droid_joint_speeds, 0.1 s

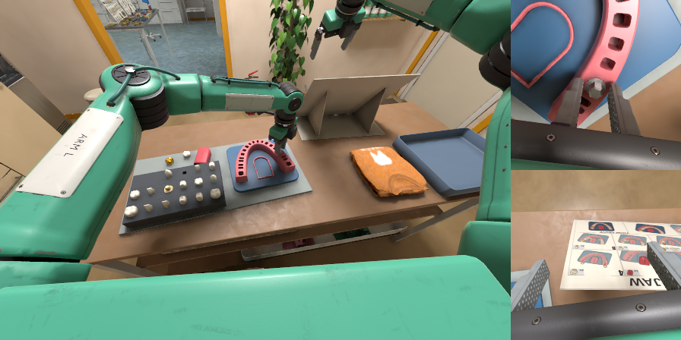R joints 116 31 -108 59 -82 76 11, 821 -309 341, 42 -4 -91, 23 -96 15, 110. L joints 98 -3 -106 71 103 -76 121, 603 -132 81, 1 0 -100, 76 -65 1, 29. Torso joints 524. Base. Camera 132 -7 549, 62 -4 -78, -6 -100 0

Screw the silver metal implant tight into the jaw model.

[0.00, 0.00, 0.00, 0.00, 0.00, 0.00, 0.00, 0.00, 0.00, -0.02, -0.01, -0.03, 0.00, -0.02, 0.55, 0.74, 0.000, 0.000, 0.000, 0.00]
